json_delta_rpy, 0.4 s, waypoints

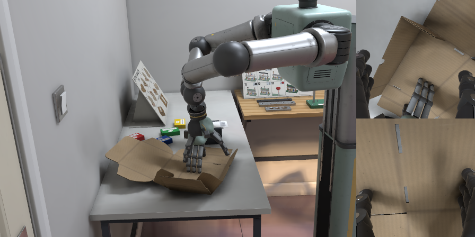R 441 -117 817, 0 0 -100, 41 91 0, 126, tips 0 -76 145, 23 74 147, 0 74 147, -23 74 147. L 442 75 939, -14 -4 -99, 99 3 -14, 126, tips 0 76 145, 23 -74 147, 0 -74 147, -23 -73 146. Base. Camera 657 1471 1598, -8 -94 -34, -99 11 -6

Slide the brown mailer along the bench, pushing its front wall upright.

{"right": {"position": {"x": -1.0, "y": -1.8, "z": -9.9}, "rotation": {"roll": -0.6, "pitch": 0.6, "yaw": -0.1}, "grip": 0.92, "thumb": {"thumb_x": 0.0, "thumb_y": 7.1, "thumb_z": 3.1}, "index": {"index_x": 0.0, "index_y": -4.9, "index_z": 1.5}, "middle": {"middle_x": 0.0, "middle_y": -3.1, "middle_z": 1.2}, "ring": {"ring_x": 0.0, "ring_y": -0.5, "ring_z": 0.7}}, "left": {"position": {"x": -40.7, "y": -36.7, "z": -53.0}, "rotation": {"roll": 2.8, "pitch": -4.0, "yaw": -24.8}, "thumb": {"thumb_x": 0.0, "thumb_y": -0.5, "thumb_z": -0.7}, "index": {"index_x": 0.0, "index_y": -0.5, "index_z": 0.1}, "middle": {"middle_x": 0.0, "middle_y": -0.4, "middle_z": -0.1}, "ring": {"ring_x": 0.0, "ring_y": -0.3, "ring_z": -0.1}}, "base": {"forward": 0.2, "left": -0.1, "turn_left": 0.0}}
